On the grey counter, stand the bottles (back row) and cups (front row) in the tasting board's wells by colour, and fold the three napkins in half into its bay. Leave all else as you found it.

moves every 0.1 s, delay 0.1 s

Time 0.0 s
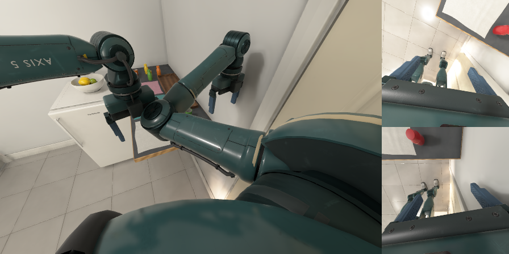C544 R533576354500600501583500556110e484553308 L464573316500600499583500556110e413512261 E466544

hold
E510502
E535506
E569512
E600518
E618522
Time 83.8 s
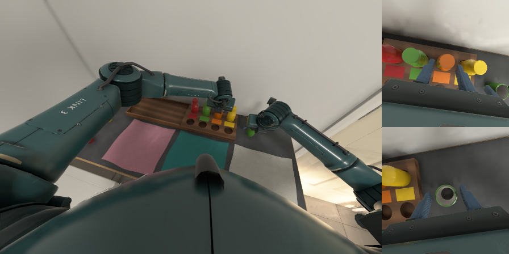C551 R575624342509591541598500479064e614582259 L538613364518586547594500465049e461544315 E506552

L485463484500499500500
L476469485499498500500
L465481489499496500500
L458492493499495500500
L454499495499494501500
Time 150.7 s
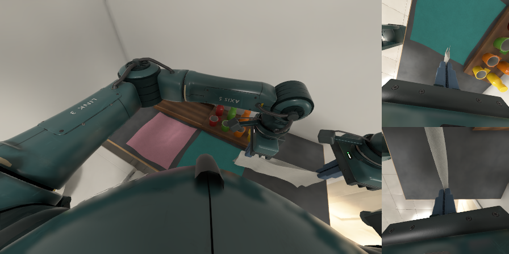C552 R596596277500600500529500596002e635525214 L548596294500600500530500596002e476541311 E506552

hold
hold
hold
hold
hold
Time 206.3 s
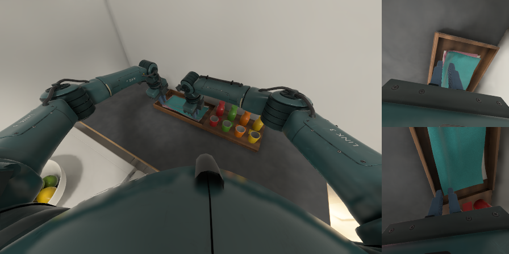C551 R508620361511598518549479585014e559555303 L463620387510598518549479585014e423555311 E506552

R497486496 L497486496
R498488496 L498488496
R498490497 L498490497
R499492498 L499493498
R499494499 L499495499
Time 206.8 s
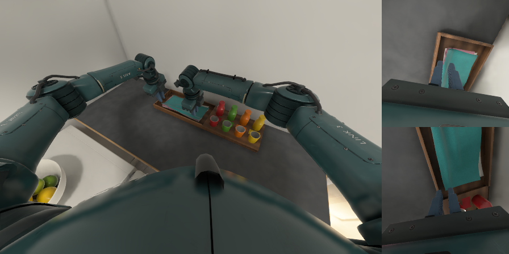C551 R507614359510598518549479585014e560552304 L462614385510598518549479585014e419553311 E506552

L500497499
hold
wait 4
L499501500
hold
hold
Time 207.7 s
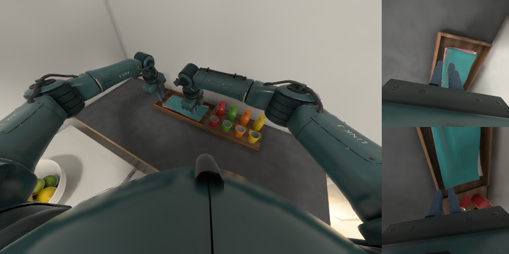C551 R506613359511598518549479585014e560551304 L462613385510598518549479585014e418552311 E506552

hold
R500498494500501500540 L498498498500500500540
R500495488499501501540 L495496496500500500540
R501492481499501501540e515496500 L491494494499501500540
R501490476498502501540e516494500 L489493492499502501540
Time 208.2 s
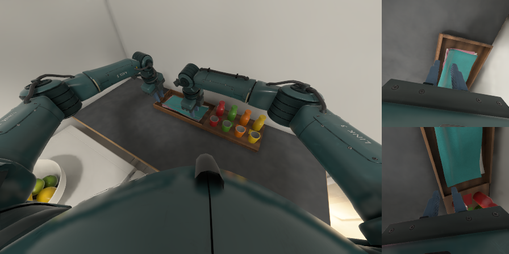C551 R506612356510598517550480584032e562551304 L460612383510598518549479585031e417552310 E506552

R501488469497503501540 L486491491498502501540
R501486464497503502540 L484489489498502501540
R503485461497503502540 L483488488498502502540
R506486461497503502540 L483488488498503502540
R511488462496503502537 L483489488497503501539
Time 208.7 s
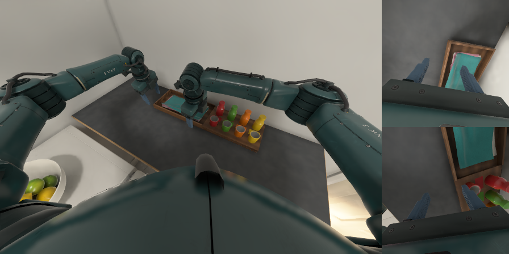C551 R508605338508599512555485582077e572549303 L453607378508599514553483583076e409549307 E506552

R516491463496504502500 L481490488497502501500
R521494465497504502500e529498492 L481491488497502502500
R525496467498504502500e533499489 L481492488497502502500
R529498471498504502500 L481493488498503502500
R531500473497504501500 L480494487498503502500
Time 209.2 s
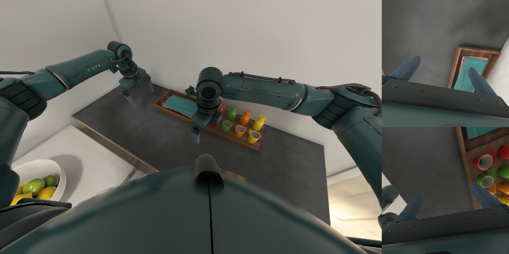C551 R518601319505600508561491579110e587549299 L443602372506599509557489582110e402547303 E506552

R533501474497504501500 L480495487497502502500
R533500475498504501500 L479496488497502502500
R533500475498504501500 L480497488498502501500
R533501474498503501500 L479497488498502501500
R533501474498503501500 L479498487497502502500
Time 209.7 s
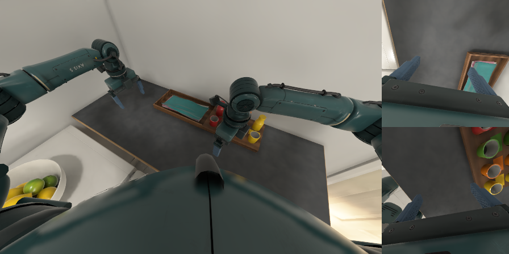C551 R535601306502600503566496575110e605551289 L432600365504600505561493579110e394545298 E506552

R532500475498504501500 L479498488497503502500
R528500478 L482498489498503502500
R523501482499502501500 L485499492
R518501487499502500500 L489499494499501501500
R513500490499502500500 L492499495498501501500
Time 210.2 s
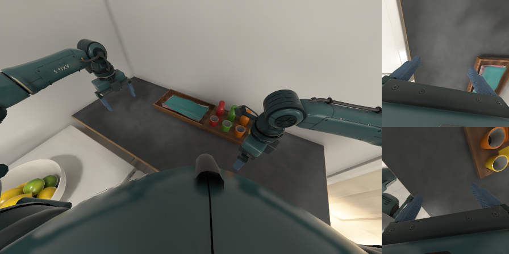C551 R549601294500600501570499571110e620550274 L423599360501600502564498577110e389544292 E506552

R507500495
hold
R500500500
hold
hold
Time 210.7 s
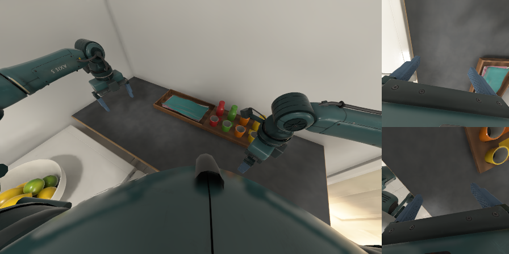C551 R552601292500600500571500570110e623550270 L421598359500600500564500577110e388543292 E506552

L500500500
hold
hold
hold
hold
